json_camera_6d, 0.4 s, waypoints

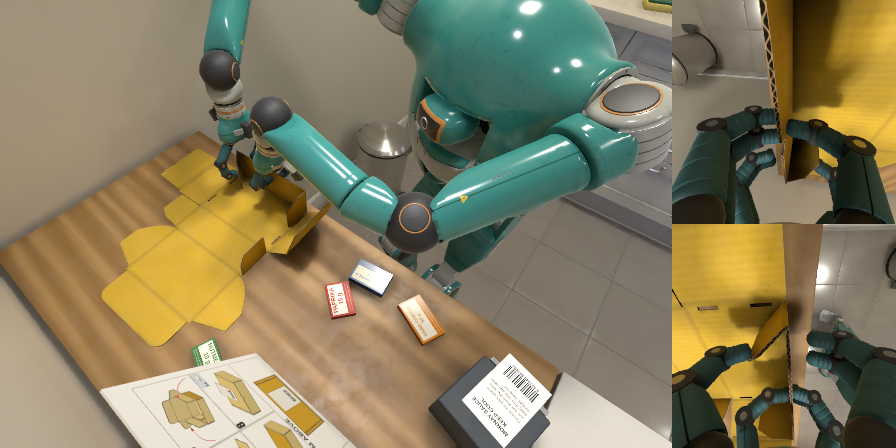R -209 -136 858, 5 66 75, 61 -62 50, 54, tips 0 -42 130, 12 30 130, -12 30 130. L -146 -105 836, -15 33 93, -67 66 -34, 0, tips 0 10 128, 12 -6 130, -12 -5 130. Base. Camera 655, 1 -60 -80
{"right": {"position": [-0.209, -0.136, 0.858], "rotation": [-0.793, -0.434, 0.427, 0.607, -0.617, 0.501], "gripper": 0.054, "thumb": [0.000, -0.042, 0.130], "index": [0.012, 0.030, 0.130], "middle": [-0.012, 0.030, 0.130]}, "left": {"position": [-0.146, -0.105, 0.836], "rotation": [0.728, 0.675, -0.117, -0.668, 0.661, -0.341], "gripper": 0.000, "thumb": [0.000, 0.010, 0.128], "index": [0.012, -0.006, 0.130], "middle": [-0.012, -0.005, 0.130]}, "base": [0.000, 0.000, 0.000]}

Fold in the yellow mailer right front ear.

{"right": {"position": [-0.214, -0.155, 0.831], "rotation": [-0.893, -0.300, 0.337, 0.449, -0.662, 0.600], "gripper": 0.045, "thumb": [0.000, -0.030, 0.130], "index": [0.012, 0.032, 0.130], "middle": [-0.012, 0.030, 0.131]}, "left": {"position": [-0.146, -0.102, 0.843], "rotation": [0.724, 0.679, -0.125, -0.675, 0.658, -0.333], "gripper": 0.000, "thumb": [0.000, -0.004, 0.120], "index": [0.012, 0.009, 0.120], "middle": [-0.012, 0.009, 0.121]}, "base": [0.000, 0.000, 0.000]}
